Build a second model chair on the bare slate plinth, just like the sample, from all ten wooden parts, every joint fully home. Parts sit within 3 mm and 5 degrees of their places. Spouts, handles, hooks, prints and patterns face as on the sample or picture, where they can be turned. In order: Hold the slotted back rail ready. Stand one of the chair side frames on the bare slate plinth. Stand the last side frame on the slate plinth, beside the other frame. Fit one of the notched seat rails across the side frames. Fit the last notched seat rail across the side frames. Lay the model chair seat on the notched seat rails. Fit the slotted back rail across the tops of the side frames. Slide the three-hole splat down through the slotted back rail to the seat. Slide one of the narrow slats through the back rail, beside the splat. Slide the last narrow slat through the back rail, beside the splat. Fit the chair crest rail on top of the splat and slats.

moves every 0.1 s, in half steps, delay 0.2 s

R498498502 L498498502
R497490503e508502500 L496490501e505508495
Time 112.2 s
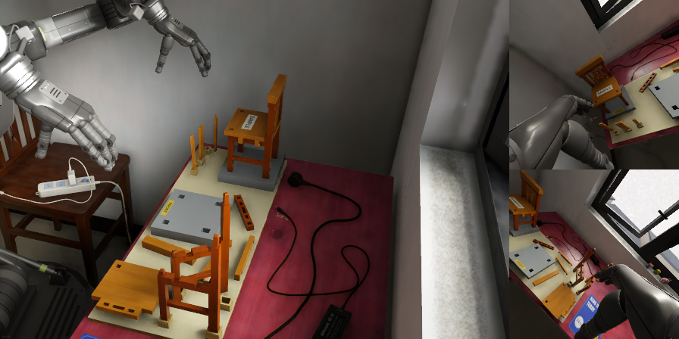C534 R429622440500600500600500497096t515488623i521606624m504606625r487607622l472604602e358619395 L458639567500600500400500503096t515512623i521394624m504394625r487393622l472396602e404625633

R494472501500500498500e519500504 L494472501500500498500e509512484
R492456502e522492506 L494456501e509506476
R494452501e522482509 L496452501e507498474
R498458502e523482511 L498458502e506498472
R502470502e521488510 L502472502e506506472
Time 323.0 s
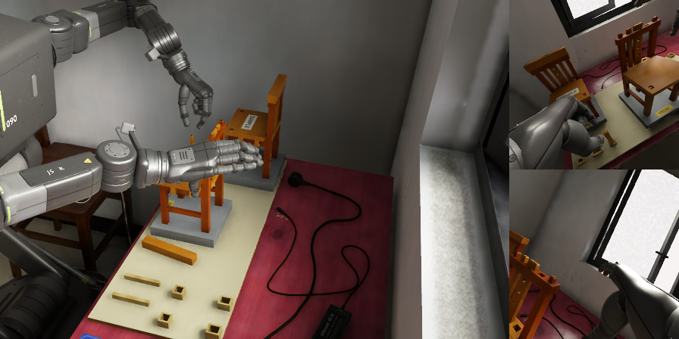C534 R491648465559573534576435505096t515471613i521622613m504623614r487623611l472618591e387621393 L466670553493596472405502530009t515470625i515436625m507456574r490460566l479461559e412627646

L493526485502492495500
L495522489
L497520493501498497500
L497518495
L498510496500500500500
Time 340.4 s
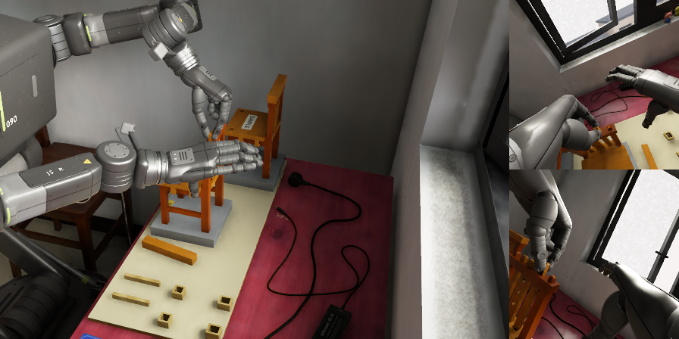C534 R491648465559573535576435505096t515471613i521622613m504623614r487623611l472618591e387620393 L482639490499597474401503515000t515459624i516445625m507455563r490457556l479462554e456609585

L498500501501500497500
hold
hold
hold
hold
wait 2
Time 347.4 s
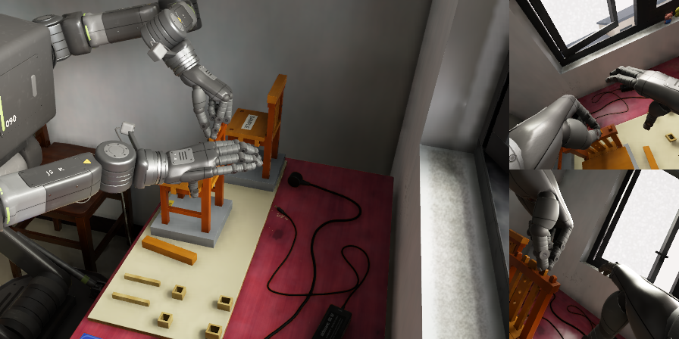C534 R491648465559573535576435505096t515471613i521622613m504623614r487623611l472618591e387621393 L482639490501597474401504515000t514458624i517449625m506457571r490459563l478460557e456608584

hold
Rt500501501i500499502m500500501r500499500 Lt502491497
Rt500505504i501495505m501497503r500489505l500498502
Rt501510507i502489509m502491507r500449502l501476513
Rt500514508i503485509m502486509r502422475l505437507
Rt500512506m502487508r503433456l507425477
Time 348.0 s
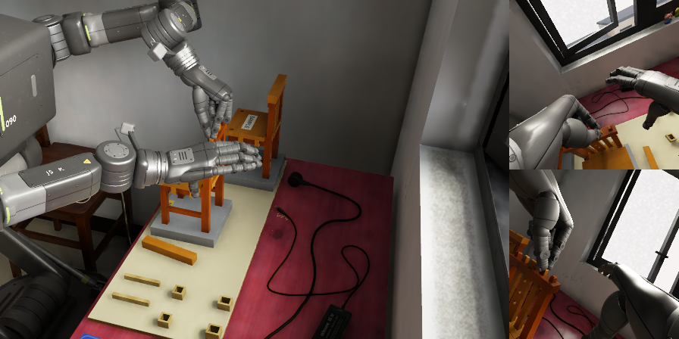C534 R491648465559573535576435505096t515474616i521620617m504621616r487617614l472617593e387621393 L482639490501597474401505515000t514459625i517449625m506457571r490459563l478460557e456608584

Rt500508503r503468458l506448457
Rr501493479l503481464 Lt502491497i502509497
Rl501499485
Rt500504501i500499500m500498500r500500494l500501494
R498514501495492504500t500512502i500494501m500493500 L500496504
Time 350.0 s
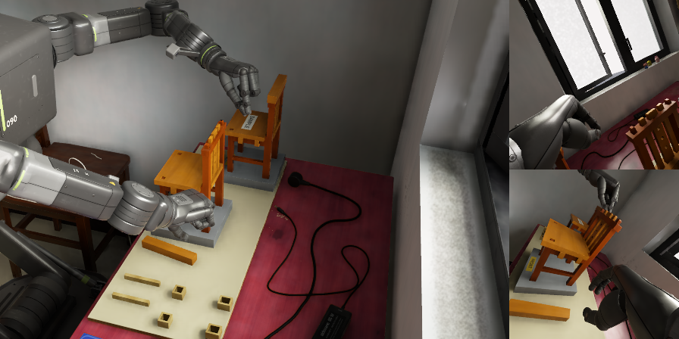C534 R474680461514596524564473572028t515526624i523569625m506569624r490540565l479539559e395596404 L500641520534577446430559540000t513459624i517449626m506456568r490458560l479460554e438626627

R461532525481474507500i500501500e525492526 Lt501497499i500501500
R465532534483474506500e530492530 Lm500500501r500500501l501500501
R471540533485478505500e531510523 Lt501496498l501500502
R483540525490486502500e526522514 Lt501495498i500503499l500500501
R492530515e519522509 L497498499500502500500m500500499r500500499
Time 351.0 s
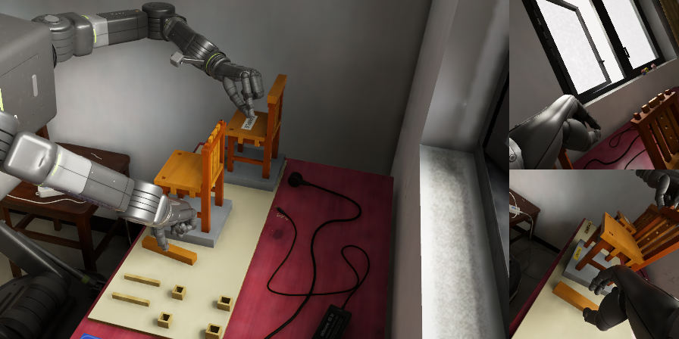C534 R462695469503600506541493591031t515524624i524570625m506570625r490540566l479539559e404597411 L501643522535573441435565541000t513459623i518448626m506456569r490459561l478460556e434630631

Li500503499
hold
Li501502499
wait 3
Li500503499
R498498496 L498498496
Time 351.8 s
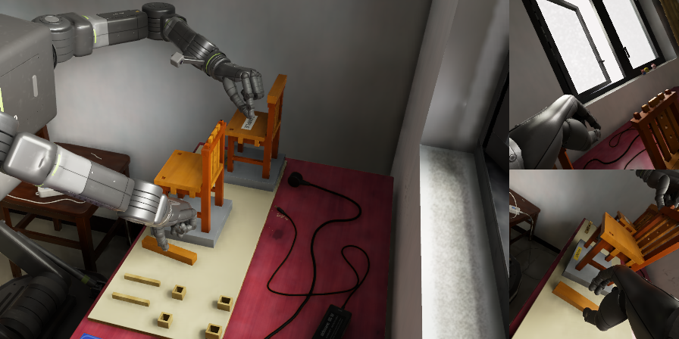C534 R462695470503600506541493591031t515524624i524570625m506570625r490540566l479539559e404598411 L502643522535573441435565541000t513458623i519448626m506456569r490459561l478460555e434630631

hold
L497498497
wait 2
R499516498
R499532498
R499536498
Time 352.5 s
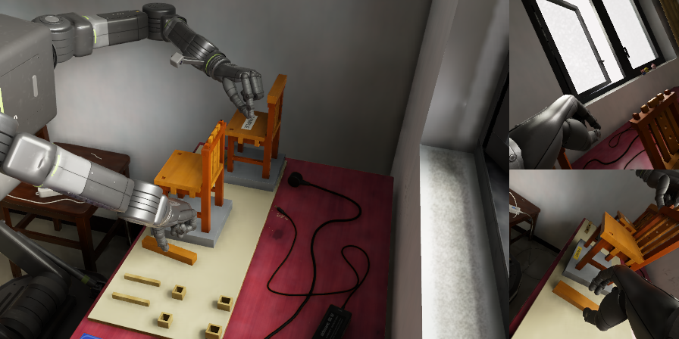C534 R462695469503600506541493591031t515524624i524570625m506570625r490540566l479539559e404598411 L502643522535573441435565541000t513458623i518448626m506456569r490459561l478460555e434631631

R500530500
R498516501
hold
hold
hold
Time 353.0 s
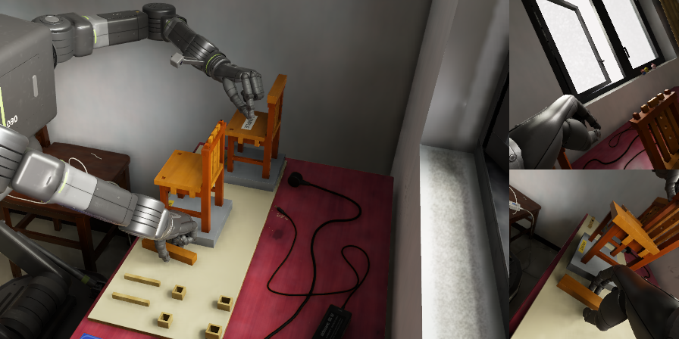C534 R462703469503600506541493591031t515524624i524570625m506570625r490540566l479539559e406604411 L502644522535573441435565541000t513458623i518448626m506456569r490459561l478460555e434631631

R499498498t500503500i500498500m500498500
Rt500505500i500496500m500496500
Ri500496500m500496500
Rt500504500i500496500m500495500
Rt500504500i500496500m500496500 Lt501497499
Ri500496500m500495500
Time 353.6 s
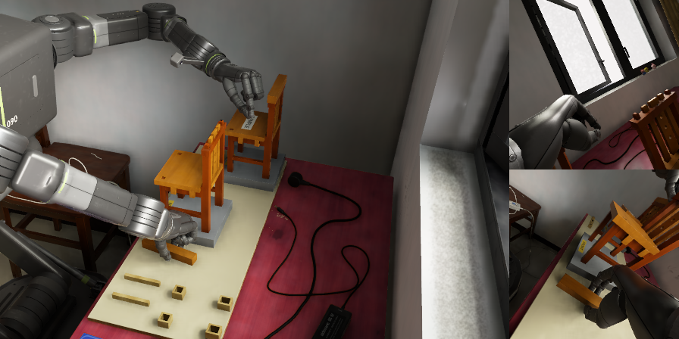C534 R462703469503600506541493591023t515528624i524566625m506566625r490540566l479539559e406604411 L502644522535573441435565541000t513458623i518448626m506456569r490459561l478460555e434631631

Rt499499500i500496500m499500500
Rt500504498i500499499m500498499
Rt501514496i499495498m500495497r500500498l500500498
Rt502522493i499492497m500491496r500500497l501500497
Rt502522493i498490497m499490496
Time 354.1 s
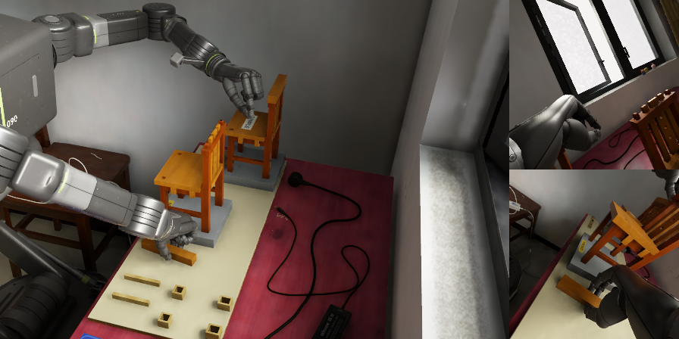C534 R462703469503600506541493591019t515529624i524563625m506563625r490540566l479539559e406604411 L502644522535573441435565541000t513458623i518448626m506456569r490459561l478460555e434631631

Rr500500497l501501497
Rr500500497
Rm500490496l500500498
Rr500500497l500500498
hold
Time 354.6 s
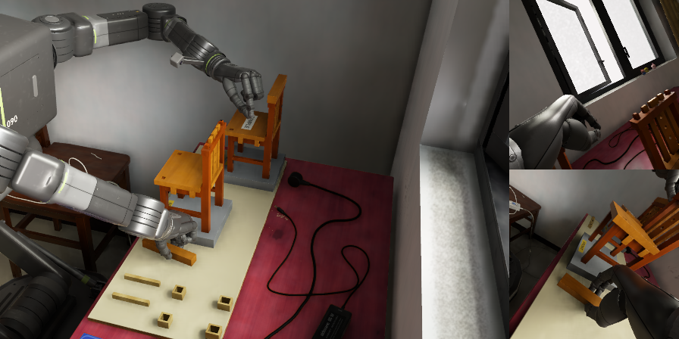C534 R462703469503600506541493591016t516531624i523563625m506563625r490540561l479540555e406604411 L502643522535573441435565541000t513458623i518448626m506456569r490459561l478460555e434631631

Rr500501497l500501498
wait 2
Rl501499503
Rr500500499
hold
Rl501499502
hold
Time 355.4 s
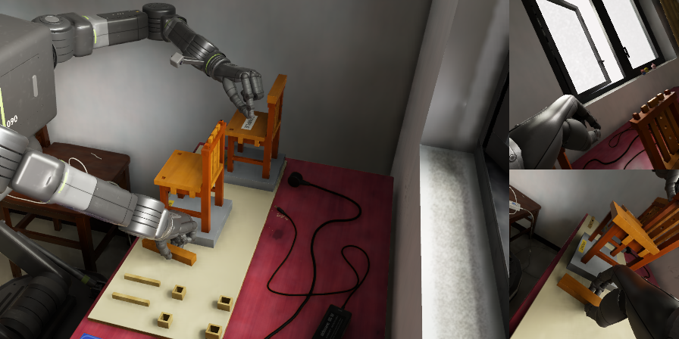C534 R462703469503600506541493591016t516531624i523563625m506563625r490541558l479540554e406604411 L502643522535573441435565541000t513458623i518448626m506456569r490459561l478460555e434631631

Rl502499501
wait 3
R497482499
R497470499
R498476501
R497490499
hold
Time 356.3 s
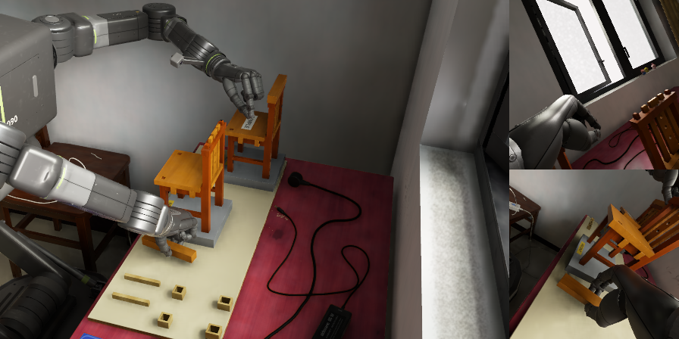C534 R462699469503600506541493591016t516531624i523563625m506563625r491541557l480538556e405602411 L502644522535573441435565541000t513458623i518448626m506456569r490459561l478460555e434631631

hold
hold
R492472484507508490500
R487446466515516480500
R482434462518520476500
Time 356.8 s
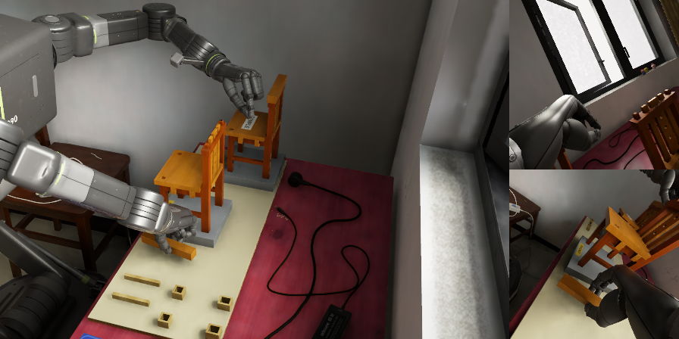C534 R462698469504600506541493591016t516531624i523563625m506563625r491541557l480538556e405601411 L502644522535573441435565541000t513458623i518448626m506456569r490459561l478460555e434631631

R482436466516524477500
R485438476512526479500
R485440483509528481500
R485442487507530481500
R484440490505532482500
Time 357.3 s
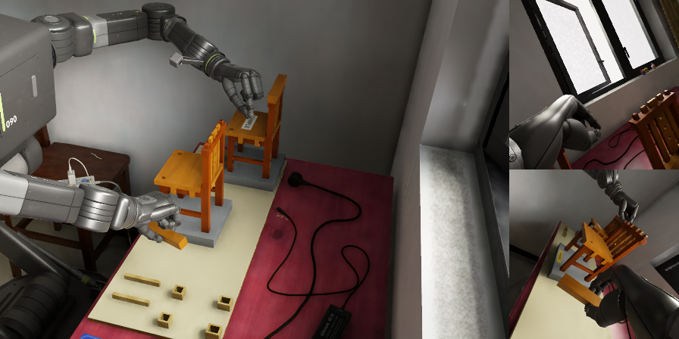C534 R459681461527595516556471578016t516531624i523563625m506562625r491541557l480538556e384600395 L501643522535573441436565541000t513458623i518448626m506456569r490459561l478460555e434631631

R485440492506532484500e450486488
R488442492506532484500e458494491
R492442497505532487500e467498491
R495440504504532489500e480498496
R501440513504532494500e498492501
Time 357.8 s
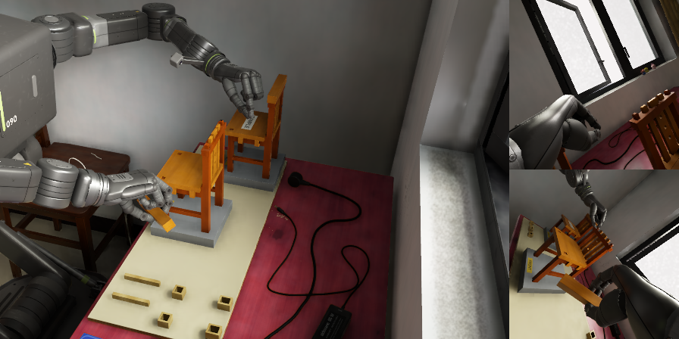C534 R457665458546588510570457556016t516531624i523563625m506562625r491541557l480538556e369597391 L501643522535573441435565541000t513458623i518448626m506456569r490459561l478460555e434631631

R507442521504532498500e520486510
R516440530503532501500e545474525
R523440540503532505500e562462538
R530438550505532511500e572442559
R535440557505534515500e574426578
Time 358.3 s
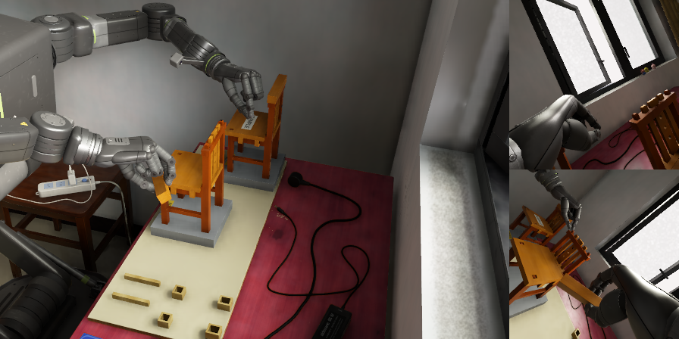C534 R459650462549587498583454532016t516531624i523563625m506562625r491541557l480538556e371594392 L501643522535573441435565541000t513458623i518448626m506456569r490459561l478460555e434631631

R536438558505534515500e564422591
R535438561505532515500e554428596
R536444558506530517500e546442595
R539452555507530519500
R541470551509524520500
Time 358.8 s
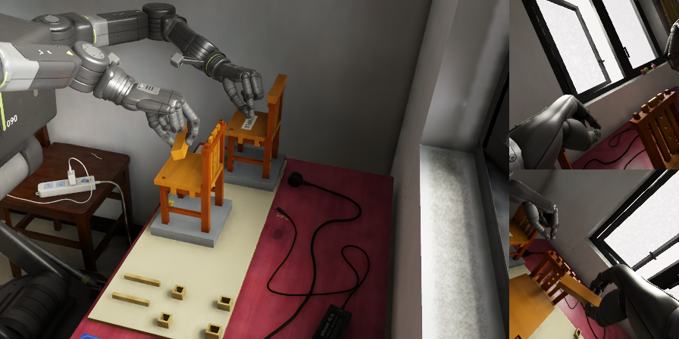C534 R469634478534593490594466502016t516531624i523563625m506562625r491541557l480538556e389575413 L502644522535573441435565541000t513458623i518448626m506456569r490459561l478460555e434630631

R544490548513518523500 Lt501498499
R548510542515514524500
R545522534515510524500
R527528520511506515500 Lt501497499
R510528508e517512514
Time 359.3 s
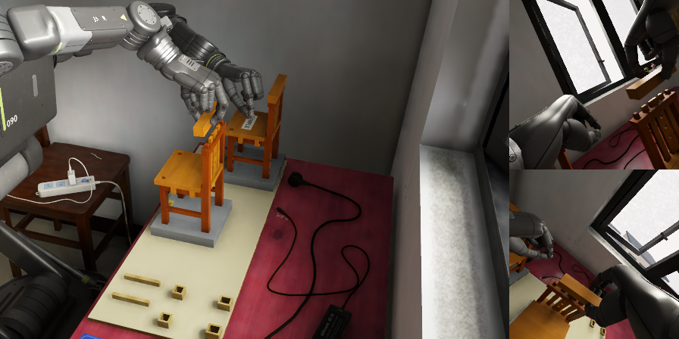C534 R480631491512599495597488481016t516531624i523563625m506562625r491541557l480538556e403572433 L502644522535573441435565541000t514459623i518448626m506456569r490459561l478460555e434631630

R501518502503500501500
hold
R497498497
hold
hold
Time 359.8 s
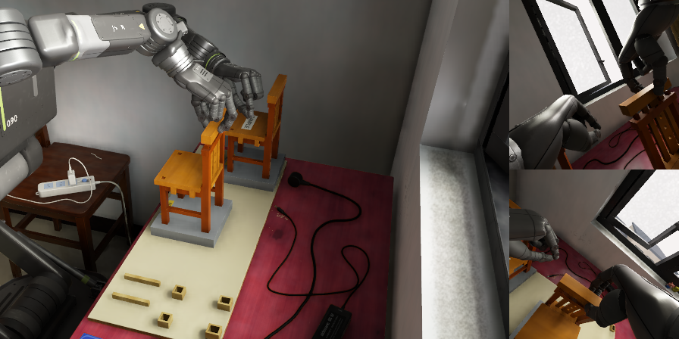C534 R483636494506600499598494479016t516531624i523563625m506562625r491541557l480538556e408576437 L501643522535573441435565541000t514459623i518448626m506456569r490459561l478460555e434630631

hold
hold
hold
hold
R497496497
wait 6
R495500498
R493502499502500499500
R495502498
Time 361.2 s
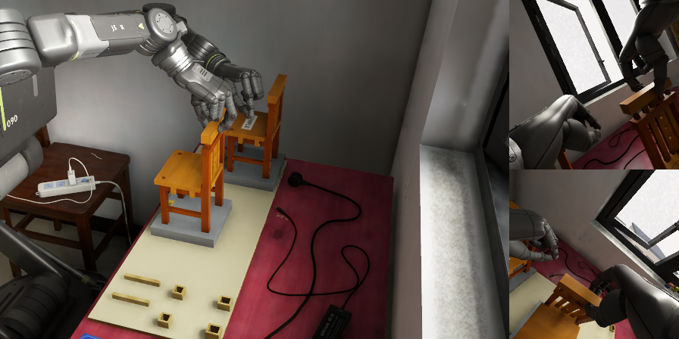C534 R483636494506600499598494479016t516531624i523563625m506562625r491541557l480538556e408576436 L502644522535573441435565541000t514459623i518448626m506456569r490459561l478460555e434630631

hold
hold
hold
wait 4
R497500497502500499500
R497502497503500501500 Lt501496499
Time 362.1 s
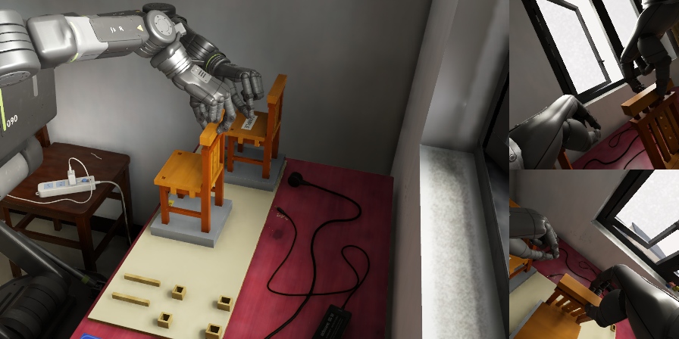C534 R483637494507600500598493479016t516531624i523563625m506562625r491541557l480538556e407576436 L502644522535573441435565541000t514459623i518448626m506456569r490459561l478460555e434630631

R497504497
R497502499
hold
Lt501497499
hold
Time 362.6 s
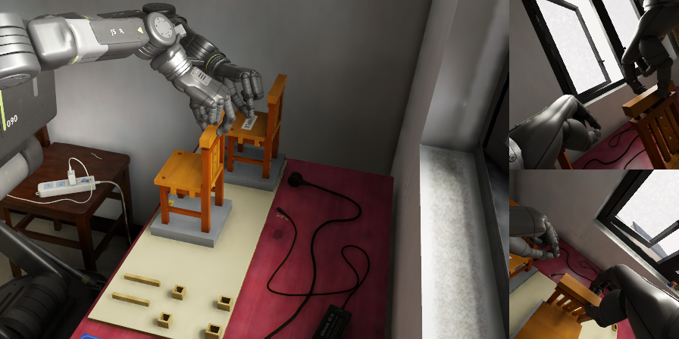C534 R482638494506600501598494479016t516531624i523563625m506562625r491541557l480538556e408577435 L502644522535573441435565541000t514458623i518448626m506456569r490459561l478460555e434630631

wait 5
R497504499
R497510499
R497514499
R497514499
R497508499498500501500
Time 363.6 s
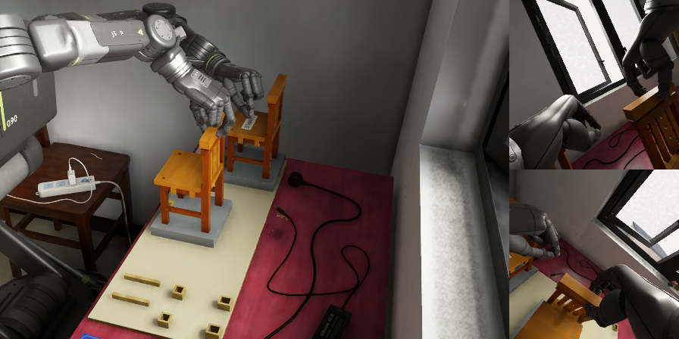C534 R482639494506600501598494479016t516531624i523563625m506562625r491541557l480538556e408577435 L502643522535573441435565541000t514459623i518448626m506456569r490459561l478460555e434630631

hold
R497504499500500500500
hold
hold
hold
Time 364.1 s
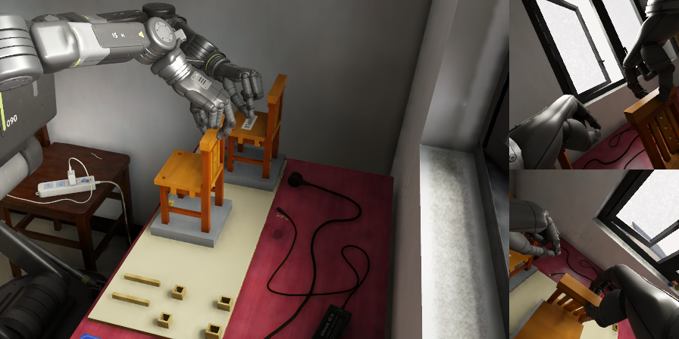C534 R483640494506600500598494479016t515532624i523563625m506562625r491541557l480538556e409577436 L501644522535573441435565541000t514459623i518448626m506456569r490459561l478460555e434630631

hold
hold
R497506499
R497508499
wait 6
R495502498t501510497i499495499m500495498l500499501
R495498498t499500500i500499500m500499500l500500501
R497498499t500499500i500501500m500501500l500501500
Rt500498500i500501500m500501500l500501500
Rt500499500i500502500m500502500
Rt500498500i500503500m500503500l501500500
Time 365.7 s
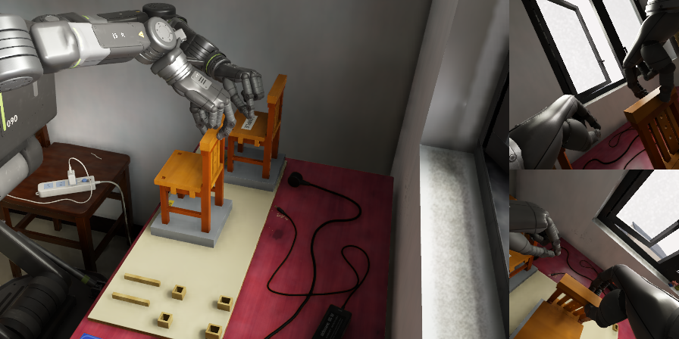C534 R483640494506600500598494479019t515530624i523564625m506563625r491541557l480538556e408578435 L502644522535573441435565541000t514459623i518448626m506456569r490459561l478460555e434631630

Rt500491500i500509500m500509500r500500503l500500501
Rt500486500i500514500m500514500r500499504l500500502 Li500502499
Ri501511500l500500503
Rr500500505l500500502 Lt501498499
hold
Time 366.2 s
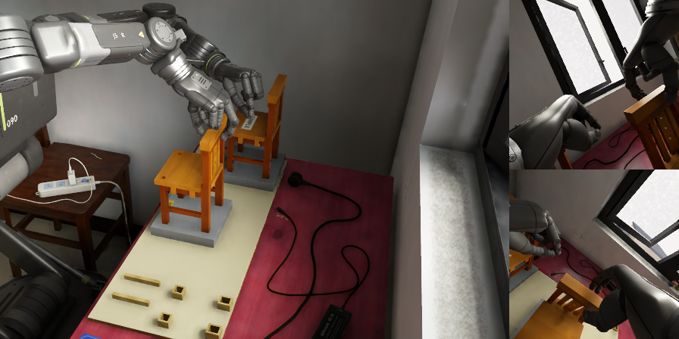C534 R482640494506600500598494479036t515522624i523573625m506573625r491541559l479539557e409578435 L502643522535573441435565541000t514458623i518448626m506456569r490459561l478460555e434630631

Rr499501503 Lt501498499
R497494497r499500502 L496494500
R497476497r500500502 L485482505t501503500i500498501m500500501r500500501
R495456498e486482504 L474468510t501513501i499487502m500500504r500501503l501500502
R488450488r500500501 L467460511t500519501i498481501m500500505r500502504l500500502
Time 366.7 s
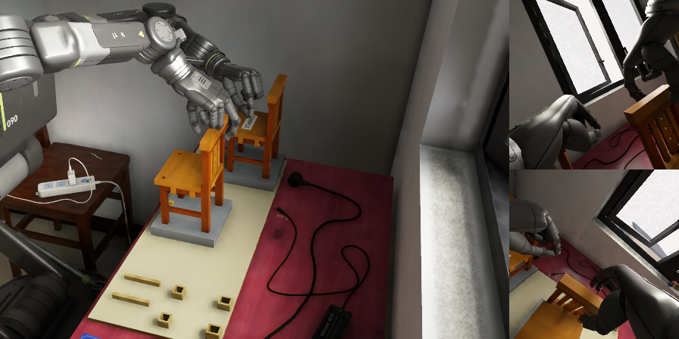C534 R482639494506600500598494479049t515515624i524579625m506579625r490540565l479539559e408577435 L501643522535573441435564541000t514459623i518448625m506456569r490459561l478460555e434630631

R477454475 L467460511i498484500m500500504
R465464457 L469460510t500509500i498491499r500500502l500500502
R453472442 L469460510i499498499m500500501
R449474438 L467460511t501500500r500499501
R452476443e450492450 L470462512l501500501
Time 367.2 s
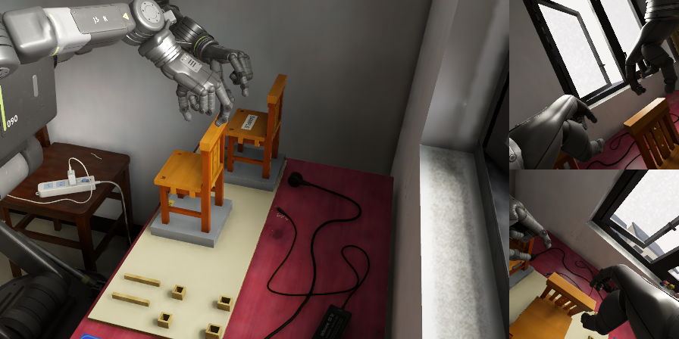C534 R477628487506600500598494479049t515515624i524579625m506579625r490540566l479539559e402573431 L493633526535572441435565541020t514477624i516429626m506456574r490460565l478461558e430626635

R471484465 L481476507i499500500
Lt500499500
hold
R500500500
L497498499
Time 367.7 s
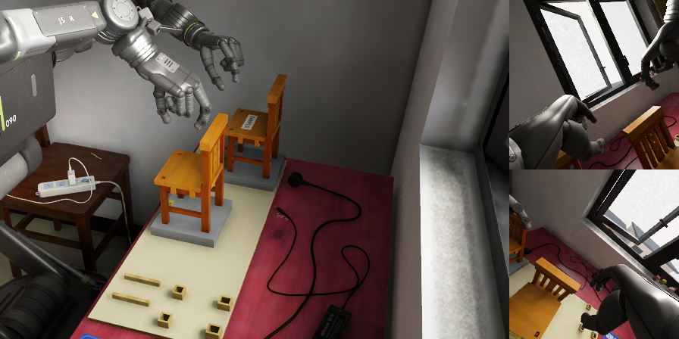C534 R469625478506600500598494479049t515515624i524579625m506579625r490540566l479539559e392572420 L489627528535573441435565541019t515477624i515429626m506457574r490460566l479461559e426623638

hold
hold
hold
hold
hold
hold
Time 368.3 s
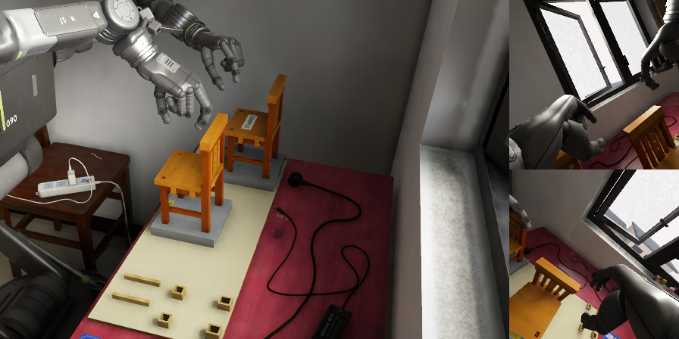C534 R469625478506600500598494479049t515515624i524579625m506579625r490540566l479539559e392572420 L489627528535573441435565541019t515477624i515429626m506457574r490460566l479461559e426623638

hold
hold
hold
Lt500499501
hold
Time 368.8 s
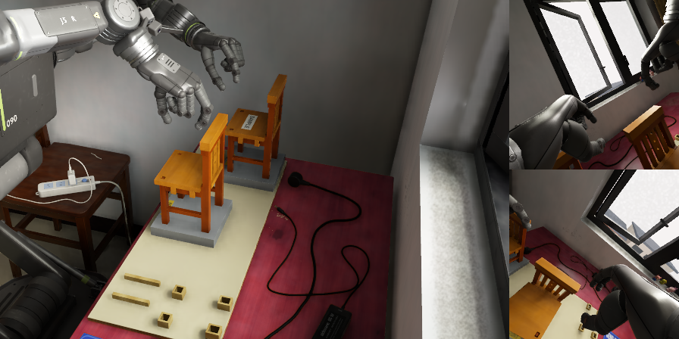C534 R469625478506600500598494479049t515515624i524579625m506579625r490540566l479539559e392572420 L489627528535573441435565541019t515477624i515429626m506457574r490460566l479461559e426623638

hold
hold
hold
hold
hold
